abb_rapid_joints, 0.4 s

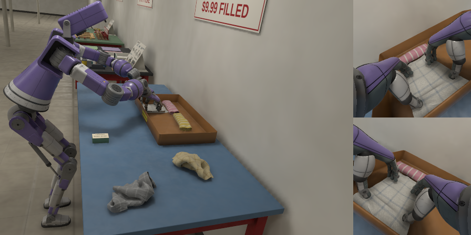R joints 86 29 -69 87 39 -56 56, 619 -41 28, 1 22 -97, 99 12 4, 64, tips 15 8 125, 21 86 125, 4 89 125, -13 87 122. L joints 99 35 -89 87 48 -45 62, 618 58 31, 0 -23 -97, -99 16 -4, 75, tips 15 -1 124, 22 -92 125, 4 -91 125, -13 -92 122. Torso joints 402. Base. Camera 116 -1740 694, 35 86 -37, 94 -33 12
T_ROB_R: MoveAbsJ [85.7,29.4,-69.2,86.7,39.0,-56.3,55.6], vmax, fine, tool0;
T_ROB_R: g_MoveTo 64.1;
T_ROB_R: Set_thumb [15.5,8.5,124.9];
T_ROB_R: Set_index [21.1,86.2,125.4];
T_ROB_R: Set_middle [4.1,89.0,124.9];
T_ROB_R: Set_ring [-12.6,87.4,121.9];
T_ROB_L: MoveAbsJ [99.0,34.6,-88.9,87.3,47.6,-45.1,61.8], vmax, fine, tool0;
T_ROB_L: g_MoveTo 75.3;
T_ROB_L: Set_thumb [14.9,-1.3,124.3];
T_ROB_L: Set_index [21.5,-91.9,125.4];
T_ROB_L: Set_middle [3.7,-91.3,125.1];
T_ROB_L: Set_ring [-12.9,-91.8,121.9];
Set_torso [402.2];
Set_base [0.0,0.0,0.0];

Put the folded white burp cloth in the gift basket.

T_ROB_R: MoveAbsJ [85.7,28.9,-69.2,85.2,39.2,-55.5,55.0], vmax, fine, tool0;
T_ROB_R: g_MoveTo 44.7;
T_ROB_R: Set_thumb [15.7,18.5,124.8];
T_ROB_R: Set_index [21.0,76.4,125.4];
T_ROB_R: Set_middle [4.2,78.8,124.8];
T_ROB_R: Set_ring [-12.6,74.9,121.9];
T_ROB_L: MoveAbsJ [98.7,34.1,-88.9,86.0,47.7,-44.3,61.2], vmax, fine, tool0;
T_ROB_L: g_MoveTo 74.5;
T_ROB_L: Set_thumb [14.9,-2.4,124.3];
T_ROB_L: Set_index [21.5,-92.1,125.4];
T_ROB_L: Set_middle [3.8,-91.6,125.1];
T_ROB_L: Set_ring [-12.8,-92.0,121.8];
Set_base [-0.2,-0.1,0.0];
